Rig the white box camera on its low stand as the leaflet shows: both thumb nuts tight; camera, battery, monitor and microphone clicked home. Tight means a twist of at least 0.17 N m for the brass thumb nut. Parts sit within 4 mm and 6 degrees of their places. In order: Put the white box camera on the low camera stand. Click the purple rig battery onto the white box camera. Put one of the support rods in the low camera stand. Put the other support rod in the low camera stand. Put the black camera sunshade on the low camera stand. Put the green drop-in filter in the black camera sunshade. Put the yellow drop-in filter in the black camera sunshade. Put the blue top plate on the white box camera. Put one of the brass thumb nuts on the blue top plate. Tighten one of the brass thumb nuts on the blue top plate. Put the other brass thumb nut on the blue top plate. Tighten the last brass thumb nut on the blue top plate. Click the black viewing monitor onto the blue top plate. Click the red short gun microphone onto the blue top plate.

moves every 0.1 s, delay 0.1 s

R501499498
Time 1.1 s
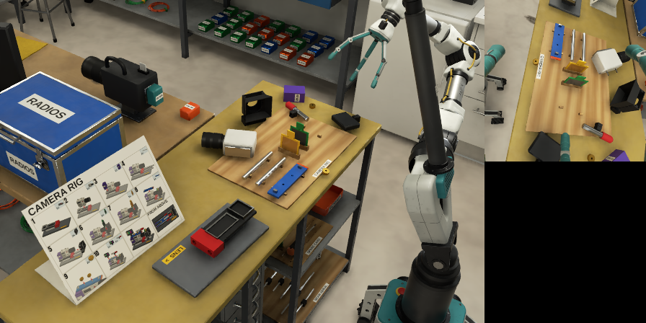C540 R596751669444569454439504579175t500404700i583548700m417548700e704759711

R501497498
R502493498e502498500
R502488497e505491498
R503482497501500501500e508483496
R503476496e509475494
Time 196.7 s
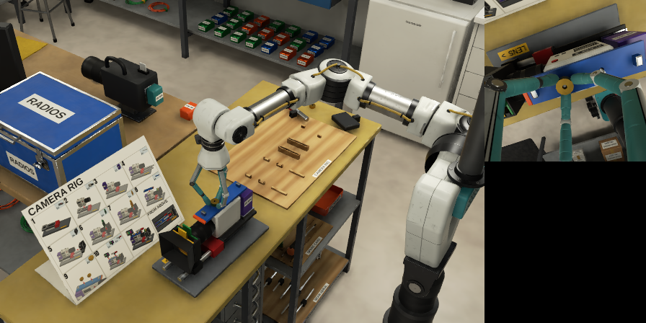C540 R485780542500600500599500485020t500483699i515507699m487509699e566707586

R501499499500576501500
R501498499500577501500e502491499
R501498499500577500500
R501498498500577500500e500488495
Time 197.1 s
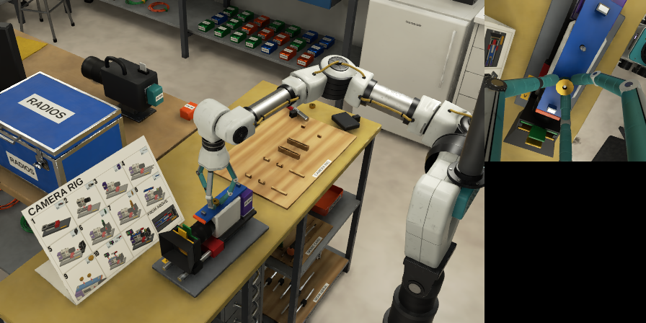C540 R485780542500600500557500418019t500484699i513508699m486509699e567704586

R501499498500577500500
R501498498500577500500t500507498m508493496
R501498499500577500500e500489495
R501498499500577500500
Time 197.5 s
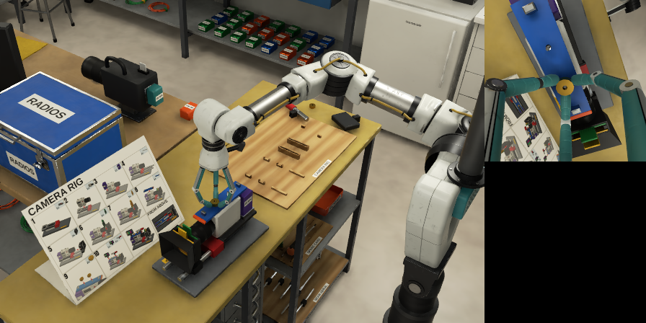C540 R485780542500600500478500403019t500484699i513508699m486509699e567701584

R501498499501577500500e500486492
R501498499501577500500
R501498499500577501500e500486493
R501498499500577501500
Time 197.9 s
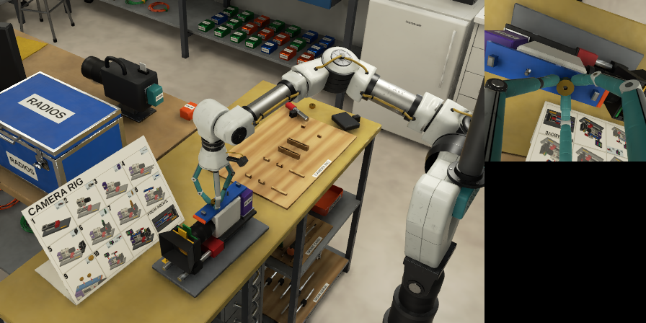C540 R485780542501600501413501451019t500485699i513508699m486509699e567696582

R501498499500576501500e501485492
R501498499500576500500t500506498i491496497m508491497
R501498499500577500500e500484488
R501498499500577500500
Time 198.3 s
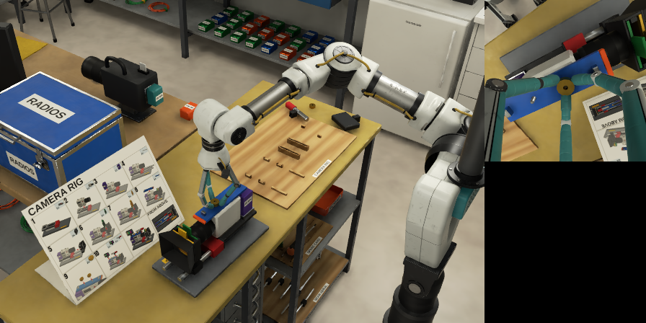C540 R485780542500600500405500530019t500485699i514508699m486509699e568691580

R501498499501577500500e501483486
R502498499501577500500
R502498499501577501500i490497497e501482484
R502498499500577501500
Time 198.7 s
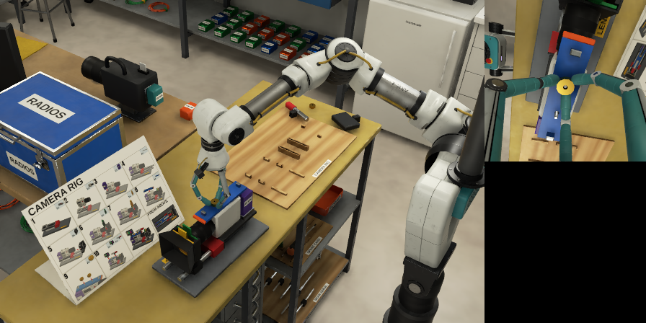C540 R485780542501600500458500591019t500484699i514508699m486509699e568686576

R502498499500577501500e501482481
R502498499500577500500
R502498499500573500500
R502498499500554500500e499489483
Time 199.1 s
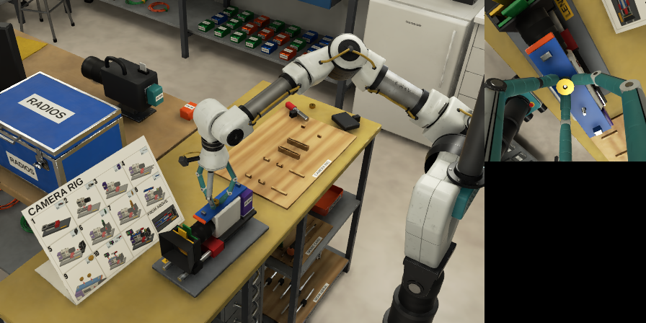C540 R485780542500600500539500592020t500484699i514508699m486508699e569680570

hold
hold
hold
hold
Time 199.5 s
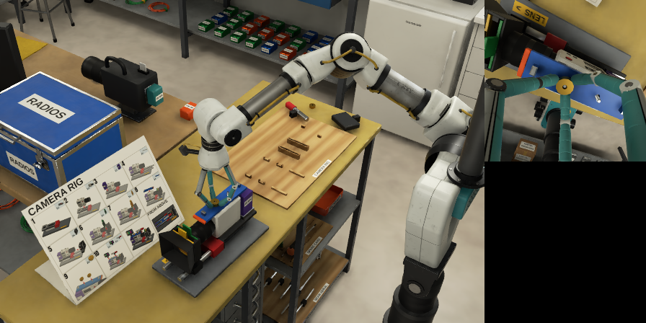C540 R485780542500600500569500572020t500483699i514508699m486508699e569678567

hold
R502498498t500505499i492499498m506495498
R502498497500496500500t500502499i497500499m502498499
R502499497500477500500t500499500i501500500m499500500
R502499497500455500500t500499500i501501500m499500500
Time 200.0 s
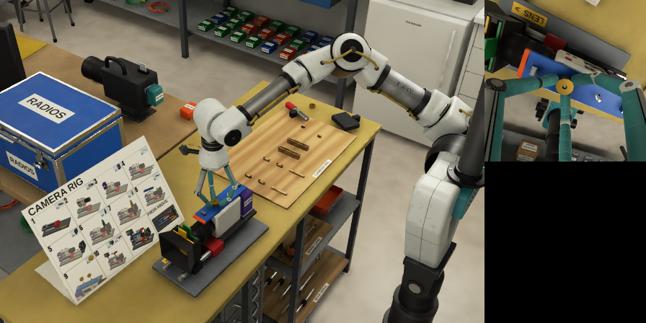C540 R485780542500600500568500573021t500483699i514508699m486508699e569678568

R502499498500437500500t500498500i501501500m498501500e498517518
R501499499500428500500t500497500i501500500m498502500
R501499499500425500500t500498500
R500499499500424500500i501499499e497521517
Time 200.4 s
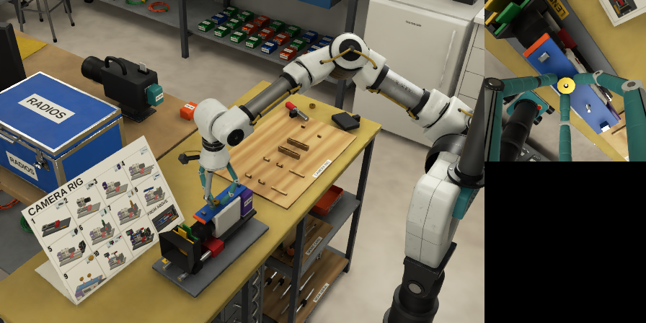C540 R486780542500600500510500599027t500480699i517511699m484510699e569683574

R500499499500423500500m499500500
R500500499500423500500e497520513
R501499499500423499500i500501500m499500500
R501499499500423499500e497520510
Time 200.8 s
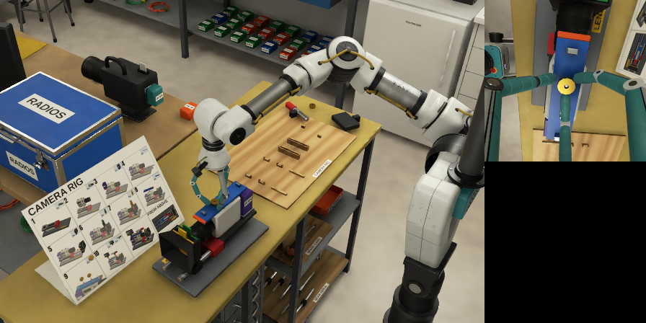C540 R486780542500600500434500575028t500479699i517510698m483510699e568689579

R501499499500423500500t500499500i501501501
R500499499500423500500m499501500e498518509
R500500498500423500500
R500499498500424500500e496515504
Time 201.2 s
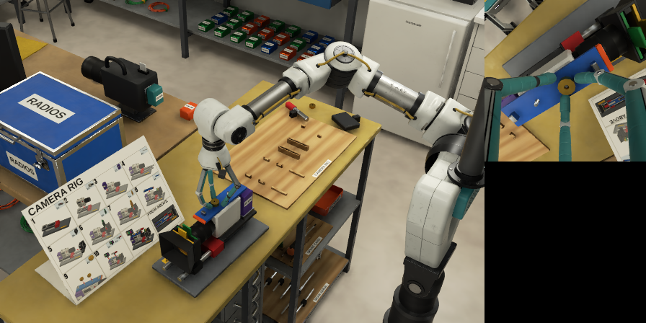C540 R486780542500600500400500501030t500479699i518511699m482511699e568695582

R500500498500424500500
R501499499500424500500
R501499499501423500500e498514504
R501499499501423500500
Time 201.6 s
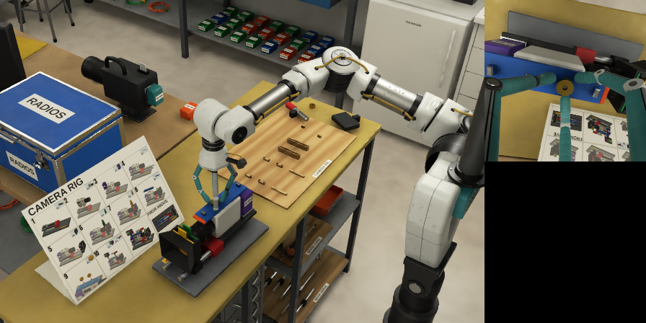C540 R486780542500600500431500428030t500478699i518511699m481511699e567699584

R500499498501423500500e498510501
R500499498500423499500
R500499498500423499500
R501500498500423499500e499512502
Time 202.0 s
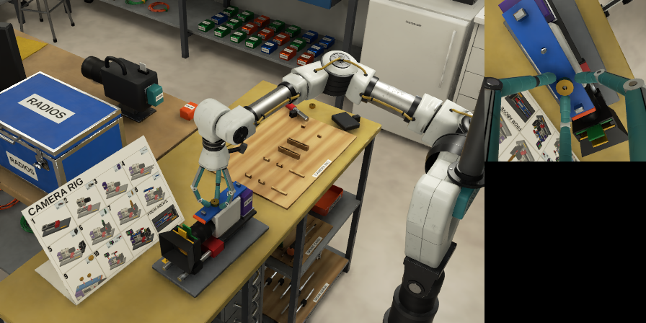C540 R486780542500600500507500400030t500478699i518511699m481511699e567703585

R500499498500423500500
R501499498500423500500
R500499498500423500500e499510501
R500499499500424500500t500502500i498499500m502499500
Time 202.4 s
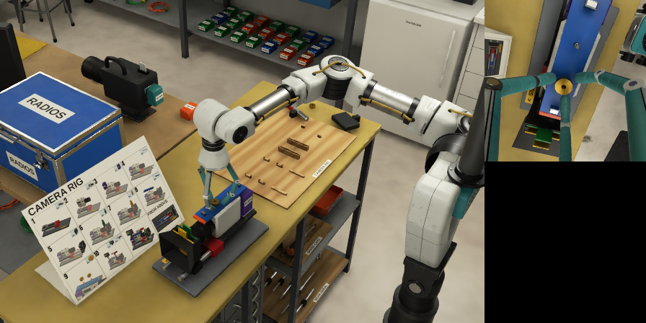C540 R486780542500600500578500438030t500478699i518511699m481511699e567706586

R500500499500424500500t500504500i496498500m503498500e498508500
R501499499500427500500t500504500i496498500m503498500
R501499499500446500500t500504500i496498500m503498500
R501499498500472500500t500501500i499499500m501499500
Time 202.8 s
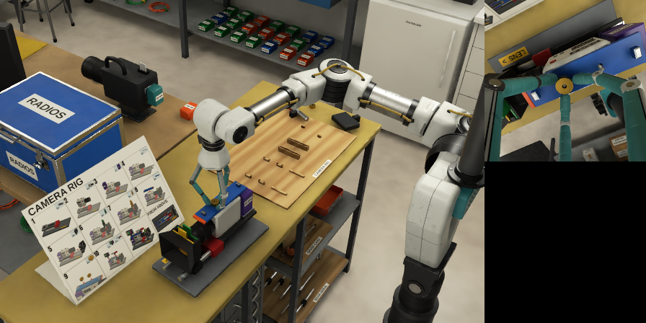C540 R485780542500600500599500513023t500481700i515509699m484509699e566709586

R501499498500510500500t500506498i494496498m506497498e500498499
R501499498500541500500t500508497i491494496m509495497
R501499498501562500500t500507498i492495497m506497498
R501499499501572500500m505497498e500492497
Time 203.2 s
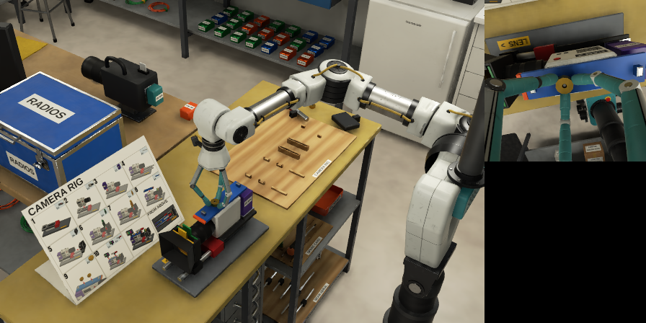C540 R486780542500600500600500505020t500482699i514508699m487508698e566708586

R501499499501575500500
R501499499500576501500t500507498m506497498e500490498
R501499499500577501500t500508498i492495497m508496498
R501499499500577501500e500490497
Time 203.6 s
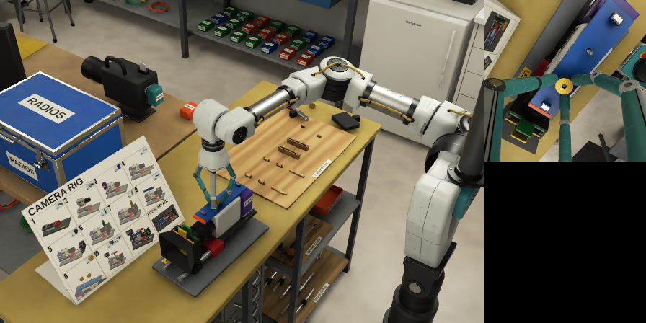C540 R485780542500600500573500432020t500482699i513508699m486508699e567705586

R501499499500577500500
R501499499500577500500e500489495
R502499499500577500500
R502498499500577500500
